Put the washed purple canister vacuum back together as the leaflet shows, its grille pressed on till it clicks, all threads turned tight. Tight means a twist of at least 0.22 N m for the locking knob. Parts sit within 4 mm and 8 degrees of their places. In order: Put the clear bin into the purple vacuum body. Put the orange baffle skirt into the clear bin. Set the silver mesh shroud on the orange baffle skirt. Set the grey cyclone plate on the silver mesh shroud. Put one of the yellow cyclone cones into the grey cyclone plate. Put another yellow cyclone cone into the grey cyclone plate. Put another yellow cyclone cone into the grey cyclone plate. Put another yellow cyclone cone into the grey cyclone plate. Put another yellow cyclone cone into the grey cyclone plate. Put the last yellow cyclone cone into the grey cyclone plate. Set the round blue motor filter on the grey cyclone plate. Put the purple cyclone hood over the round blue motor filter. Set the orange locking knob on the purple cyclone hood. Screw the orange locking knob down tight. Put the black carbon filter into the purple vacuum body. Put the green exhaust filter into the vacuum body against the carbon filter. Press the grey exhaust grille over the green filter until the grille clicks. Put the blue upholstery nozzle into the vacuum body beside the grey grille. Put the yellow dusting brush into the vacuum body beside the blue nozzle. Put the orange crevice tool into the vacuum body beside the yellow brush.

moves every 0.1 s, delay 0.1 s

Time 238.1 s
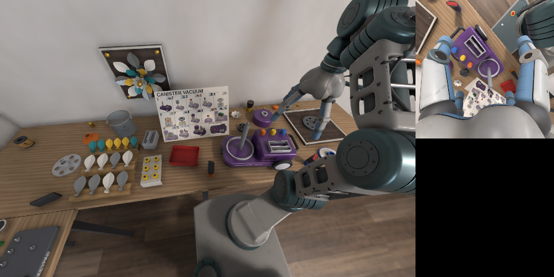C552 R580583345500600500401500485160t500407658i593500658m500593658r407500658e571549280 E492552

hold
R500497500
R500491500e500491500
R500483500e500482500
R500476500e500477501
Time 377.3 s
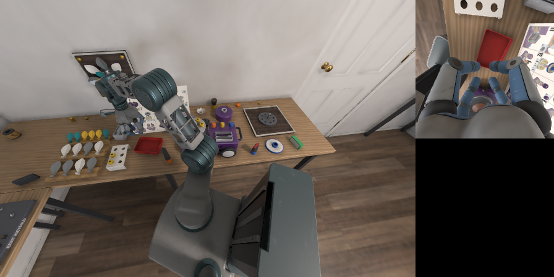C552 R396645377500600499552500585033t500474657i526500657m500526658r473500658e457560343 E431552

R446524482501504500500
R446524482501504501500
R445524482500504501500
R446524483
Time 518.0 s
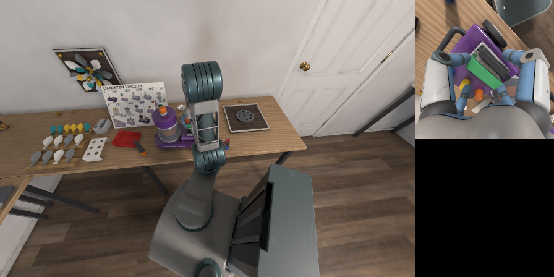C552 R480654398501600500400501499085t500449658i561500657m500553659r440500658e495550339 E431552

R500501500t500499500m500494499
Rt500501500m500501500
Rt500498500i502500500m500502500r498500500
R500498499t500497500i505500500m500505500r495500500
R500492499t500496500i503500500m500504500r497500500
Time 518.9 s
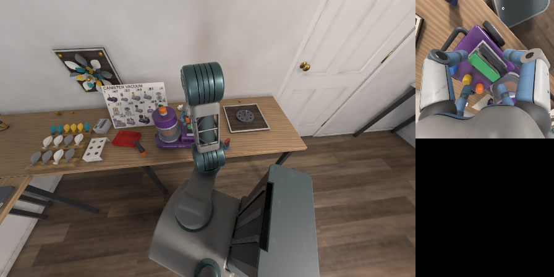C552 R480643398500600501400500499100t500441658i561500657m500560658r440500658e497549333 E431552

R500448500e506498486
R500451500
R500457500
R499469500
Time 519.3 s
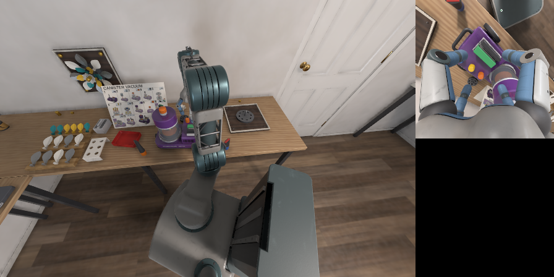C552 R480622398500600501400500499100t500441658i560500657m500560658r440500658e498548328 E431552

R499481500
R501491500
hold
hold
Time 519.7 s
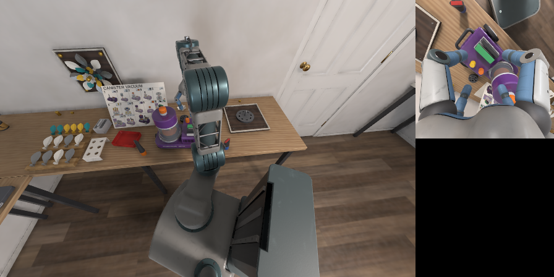C552 R480617397501600500400501499100t500441658i560500657m500560658r440500658e498548328 E431552

hold
B504500502
B514500508
B528500516
B542501525
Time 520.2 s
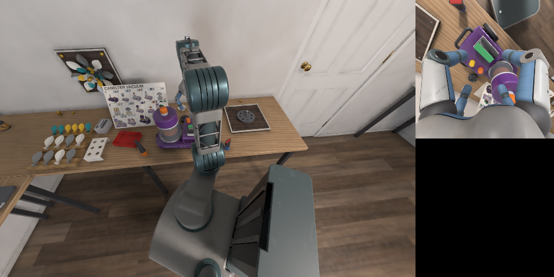C552 R480617398500600500400500499100t500441658i560500657m500560658r440500658e495548329 E431552

R497500501 B552502531
B557502533
B558502530
R500500499 B555501529
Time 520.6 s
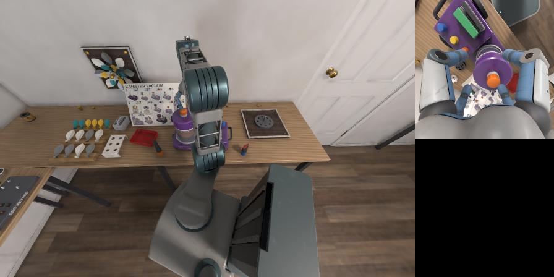C552 R480617398501600500400501499100t500441658i560500657m500560658r440500658e495548329 E431552

B547501525
B536501520
B522500513
B509500502
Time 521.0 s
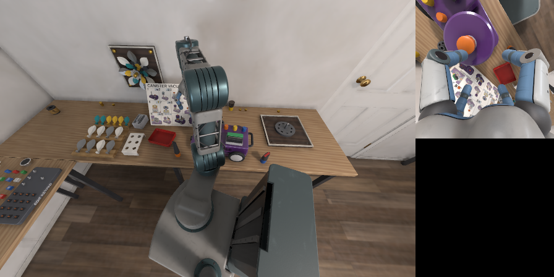C552 R480617397501600500400501499100t500441658i560500657m500560658r440500658e498548328 E431552

R503499500 B503500491
B504500477
B508500463
R500501500 B512500451
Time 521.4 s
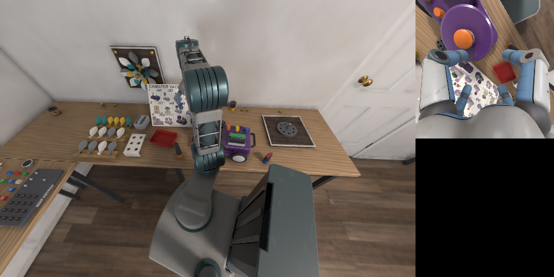C552 R480617398501600500400501499100t500441658i560500657m500560658r440500658e498548328 E431552

B515499442
R501500500 B517499433
B518499428
B518499426
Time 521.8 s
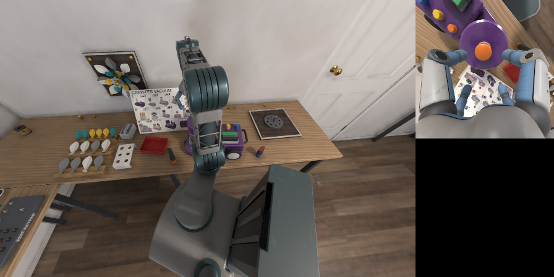C552 R480617398501600500400501499100t500441658i560500657m500560658r440500658e499548328 E431552

B518499425
B518499427
B517499432
B515499440
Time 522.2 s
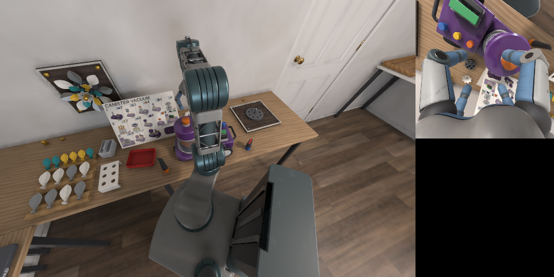C552 R480617398501600500400501499100t500441658i560500657m500560658r440500658e499548328 E431552

B513499450
B510499462
R499500500 B506500476
B503500490
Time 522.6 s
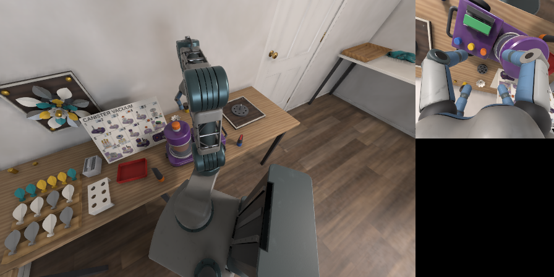C552 R480617398501600500400501499100t500441658i560500657m500560658r440500658e498548328 E431552

hold
R499500500
hold
hold
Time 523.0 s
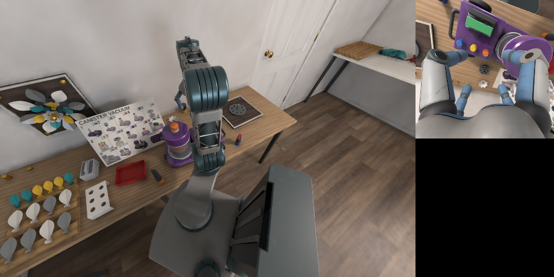C552 R480617398501600500400501499100t500441658i560500657m500560658r440500658e498548328 E431552

R493499499t500503500i496500500m500497500r503500500
R484498499t500512500i488500500m500489500r512500500
R469498497i488500500m500489500r512500500
R456500495500501501500t500512500i488500500m500488500r512500500
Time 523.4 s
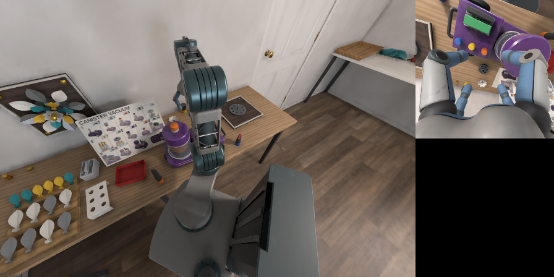C552 R475617397501600500400501499087t500448658i554500657m500554658r446500658e495548328 E431552

R446501492500502501500t500513500i488500500m500487500r512500500
R440502489500502500500t500513500i488500500m500487500r512500500
R438502485500503500500t500513500i488500500m500487500r513500500
R438503483500504500500t500506500i488500500m500488500r513500500
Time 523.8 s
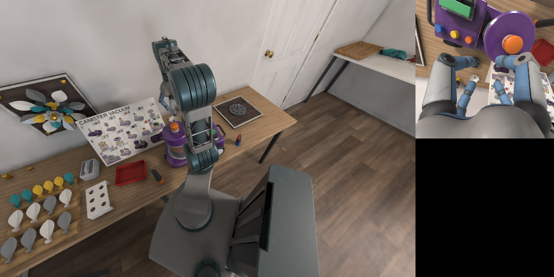C552 R452617393500600500400500501057t500463658i540500657m500539658r460500658e486548330 E431552

R440504481500505500500t500506500i495500500m500494500r506500500
R441505478499506501500i495500500m500495500r505500500
R442506476500506501500t500505499i496500499m500494498r505500498
R443507474500506501500t500501500i497500500m500498500r502500500
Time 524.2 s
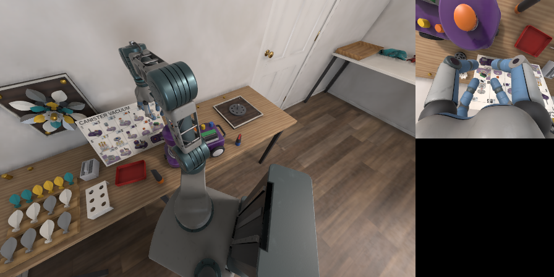C552 R427619385500600500400500510041t500471658i531500657m500530658r470500658e474549331 E431552

R444511472500505500500
R445514472500505500500t500499500m500501500
R447517471500505501500
R449520470500506501500e468505501
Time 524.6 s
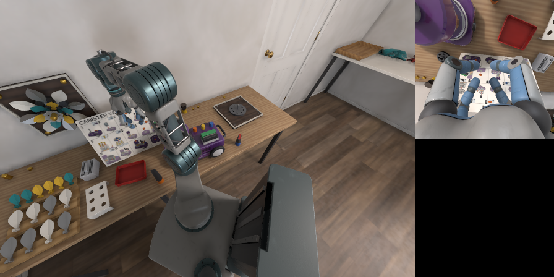C552 R404624373501600500402501518038t500471658i529500657m500529658r471500658e459550331 E431552

R450522469500506501500
R450523469500505501500
R449523469500505501500
R450523469500505501500
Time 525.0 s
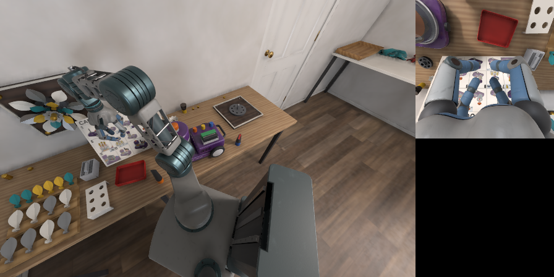C552 R382634360501600500403500526038t500471657i529500657m500529657r471500658e443553330 E431552

R450523471500506501500
R449524472500505501500
R447524474500505500500
R446524478500504500500
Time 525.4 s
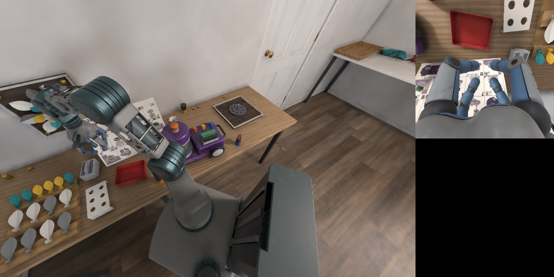C552 R361644347501600500406501533038t500471657i529500657m500529657r471500658e424560326 E431552

R444524484500503501500
R444524490500502501500
R448523498
R455522504
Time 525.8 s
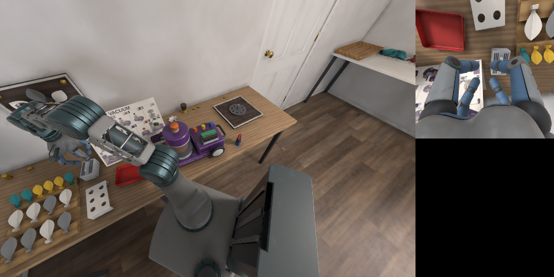C552 R337654341501600499407501537038t500471657i529500657m500529657r471500658e402575323 E431552

R469521506
R483521506
R493519504
R498517503
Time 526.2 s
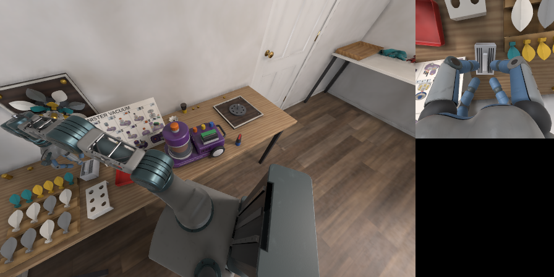C552 R326663342501600500407501537038t500471657i529500657m500529657r471500658e394587323 E431552

R499511501
R500505501
hold
hold
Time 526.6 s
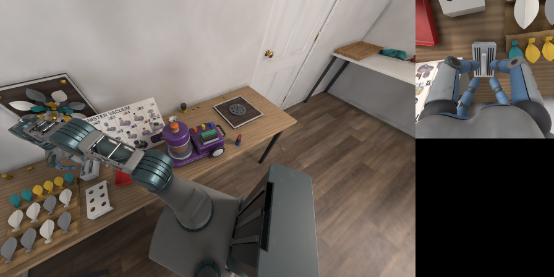C552 R325667343500600500407501537038t500471657i529500657m500529657r471500658e393588323 E431552

hold
R500507500
R501515500500501500500
R501523501
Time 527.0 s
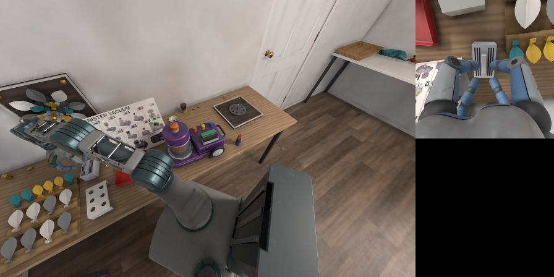C552 R326670343500600500407500538038t500471657i529500657m500529657r471500658e393589324 E431552

R501525501
R501521501
R501515500
R500507500
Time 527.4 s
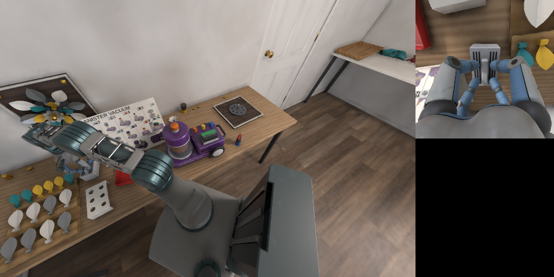C552 R326679343500600500407500538038t500471657i529500657m500529657r471500658e392593324 E431552

hold
R500500500
hold
Rt500505500i495500500m500496500r506500500
hold
Rt500505500i495500500m500496500r506500500
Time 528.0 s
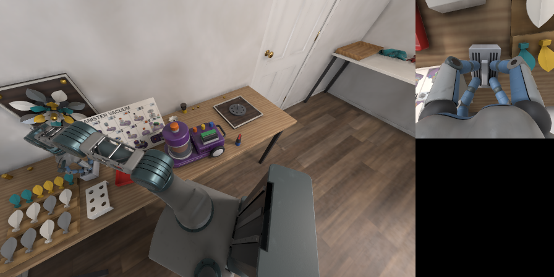C552 R326679343500600500407500538033t500475657i526500657m500526657r475500658e392593324 E431552

Rt500505500i495500500m500496500r506500500
Rt500505500i495500500m500496500r506500500
Rt500505500i495500500m500496500r506500500
Rt500501500i499500500m500499500r502500499
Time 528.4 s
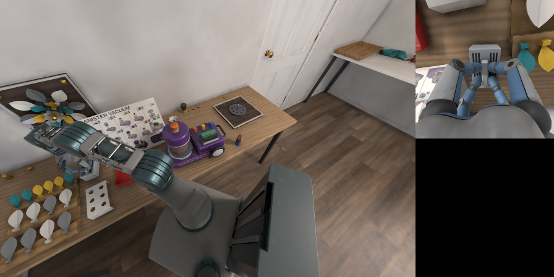C552 R326679343500600500407500538025t500480658i522500658m500523658r480500659e392593324 E431552

Rt500505497i491500496m500492496r509500495
Rt500510494i483500491m500484492r516500491
Rt500514492i478500488m500479489r521500488
R500499500r520500489
R500492500t500512494
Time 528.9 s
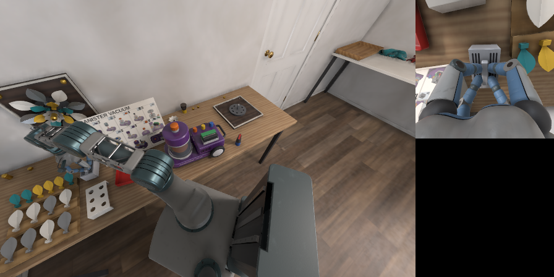C552 R326679343500600500407500538020t500482656i520500657m500521657r482500657e392593324 E431552

R500481500
R502466499e509485500
R505453498e512479500
R512443497
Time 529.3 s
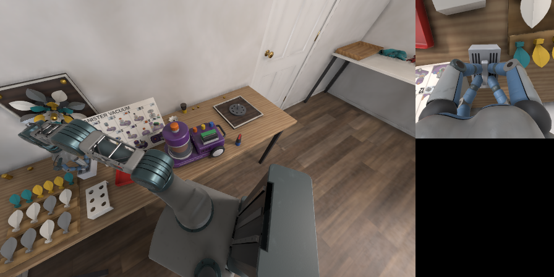C552 R326669343500600500407500538020t500482656i520500657m500521657r482500657e395587324 E431552

R518439496
R527440494500501500500
R535444495500502500500
R544450498500504499500
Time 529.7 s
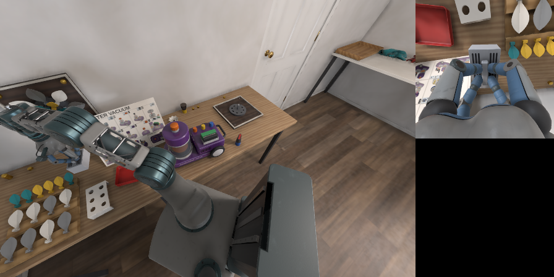C552 R335645341499600500408499539020t500482656i520500657m500521657r482500657e408570323 E431552

R551457502500506499500
R556466508499509499500
R559472513499512499500
R560477519499515499500
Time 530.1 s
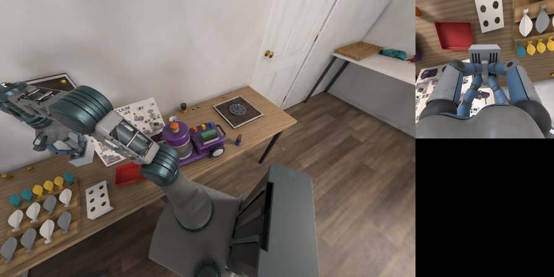C552 R357628343499600500412499548020t500482656i520500657m500521657r482500657e429555323 E431552

R560481522500518499500
R560483525500520499500
R559483527499521499500e548491504
R559483528499522499500e546494503
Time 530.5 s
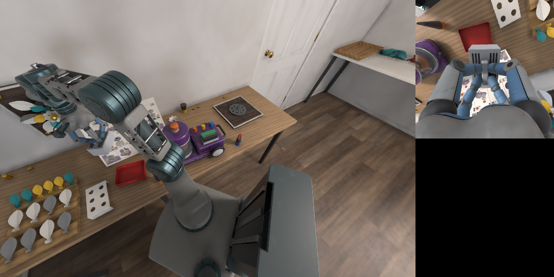C552 R381620352499600500428499569020t500482656i520500657m500521657r482500657e451549324 E431552

R560483529500522499500e542495500
R558483528500522499500
R558483527500521499500
R559483527500521499500
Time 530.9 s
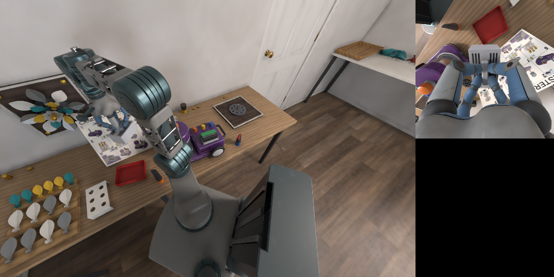C552 R406612364499600500453500588020t500482656i520500657m500521657r482500657e468548323 E431552

R560482526500521500500
R560483524500522500500
R561484522499522499500t500511495m501480489r518501490
R561486519499522499500
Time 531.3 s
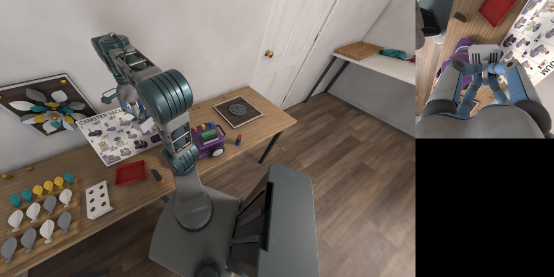C552 R431605374499600501482499598020t500482656i520500657m500521657r482500657e479548319 E431552

R562489517500521500500
R564494515500521500500m501481490
R565499513500520500500e519501493
R565507510500517499500m501481490e519501493
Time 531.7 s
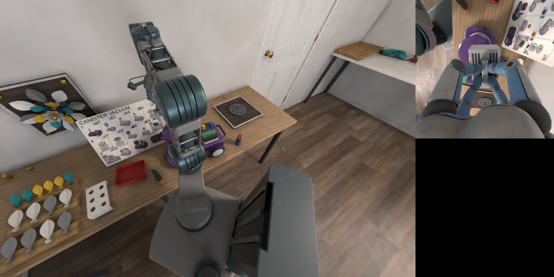C552 R458601381499600500513500599020t500481656i520500657m500521656r482500657e488549316 E431552

R565513507500514499500m501481490
R563521503500511500500m501481490
R559528500500508500500m501481490
R552537497500505500500m501481490
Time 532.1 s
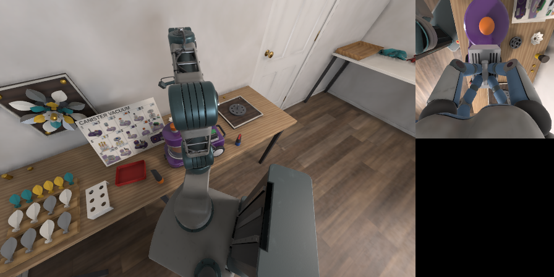C552 R485608384500600500532500595020t500481656i520500657m500521656r482500657e494549312 E431552

R543543497m501481490r518501491
R529546497500501499500m501481490r518501491
R517543498m501481490r518501491
R507534499m502481490
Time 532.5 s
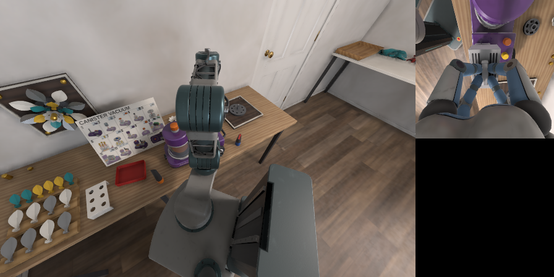C552 R501626382499600499536501593020t500481656i520500657m500521656r482500657e497549312 E431552

R501523500i479501489m502480490
R499512500m502480490
R499504500m502481490
Ri479501488m502481489r518501490
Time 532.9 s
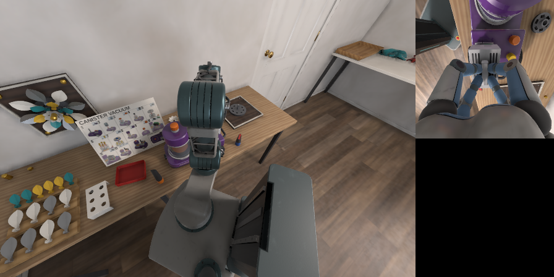C552 R502635382500600500536500593020t500481656i520500657m500521656r482500657e497549314 E431552

R500500500i479501488m502480489r518501490
Ri479501488m502480489
Rm502481490
Rm502481490
R500502500m502481490
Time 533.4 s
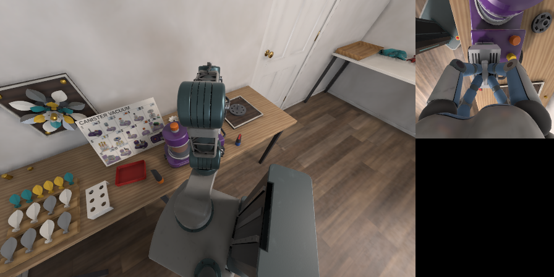C552 R502635382500600500536500593020t500481656i520500657m500521656r482500657e497549314 E431552

R500504499m502481490
R500505499m502481490
R499505499m502481490
R499506499500501500500m502481490
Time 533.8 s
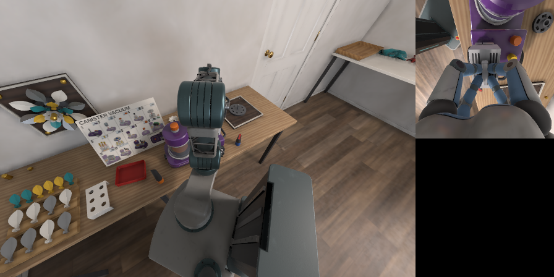C552 R502637382500600500536500593020t500481656i520500657m500521656r482500657e497548314 E431552

R500506499m502481490
R500505500m502481490
R500505500m502481490
R500505500m502481490
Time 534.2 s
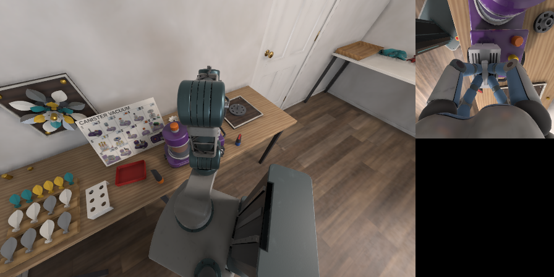C552 R502640382500600500536500593020t500481656i520500657m500521656r482500657e497548315 E431552

R500505500m502481490
R500505500m502481490e504500501
R500506500m502481490
R500506500m502481490
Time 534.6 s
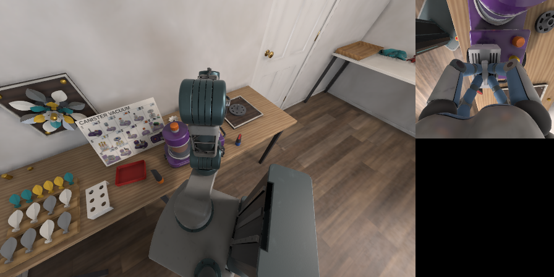C552 R502642382500600500536500593020t500481656i520500657m500521656r482500657e498548316 E431552

R500505500m502481490
R500505499m502481490
R500505499m502481490
R500506500m502481490
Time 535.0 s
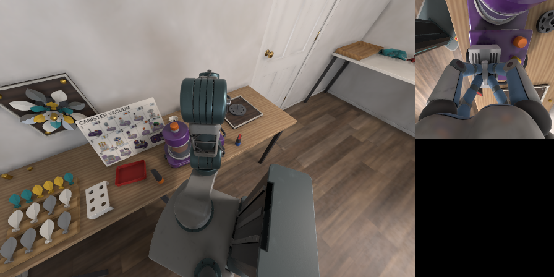C552 R502644382500600500536500593020t500481656i520500657m500521656r482500657e498548317 E431552

R500505500m502481490
R500505500m502481490
R500505500m502480490
R500504500m502480490r518500491
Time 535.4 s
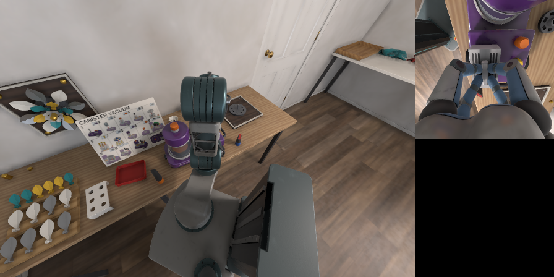C552 R502647382500600500536500593020t500481656i520500657m500521656r482500657e498548318 E431552

R500503500m502480490
R500503500m502480489
Rm502480489
R500501500m502480489
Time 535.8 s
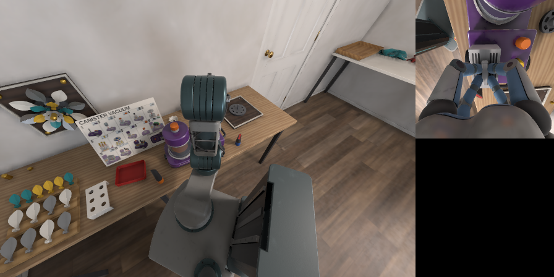C552 R502648382500600500536500593020t500481656i520500657m500521656r482500657e498548319 E431552

Rm502480489
Rm502480489
Rm502480489
Rt500513494i475500486m502477487r522500488
R500502500t500520489i467500477m502468479r531500480
R500503500i466500476m502467478r532500479
R500505500t501520488i466500476m502467478
R500506500m502467478
R500508500m502467478
R500509500m502467478
Rt500521487i467500478m500468479r533500477
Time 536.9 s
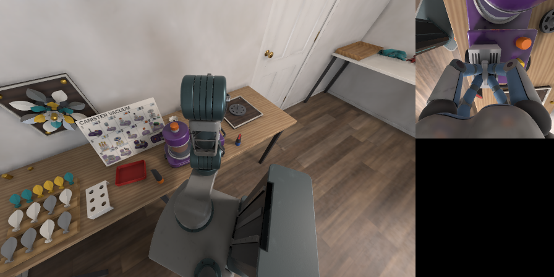C552 R502648382500600500536499593019t500482655i519500656m500520656r483500656e498548320 E431552

hold
hold
R500510500
R500511500
R500512500
R500513500
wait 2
R500508501
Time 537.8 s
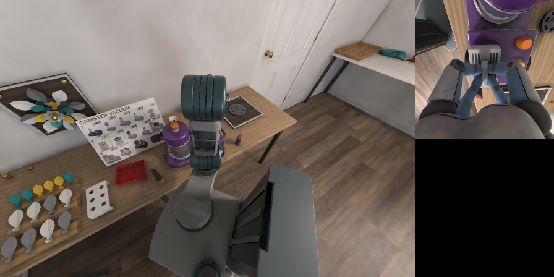C552 R502649382500600501536499593019t500482655i519500656m500520656r483500656e498548320 E431552

R500504501
R500501501
R500499501
R500498501
